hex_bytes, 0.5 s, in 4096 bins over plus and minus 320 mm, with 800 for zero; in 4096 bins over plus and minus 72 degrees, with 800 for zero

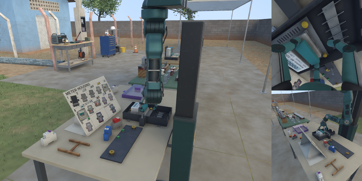R 88 574 1221, 0 100 -6, 18 -6 -98, 92, tips 0 -59 152, 37 21 152, -52 30 152. Base. Camera 646, 0 34 94, 100 0 0

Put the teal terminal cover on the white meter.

7FE7FC84380080080098B8008427F67AE7CF7EB8517D07ED800800800
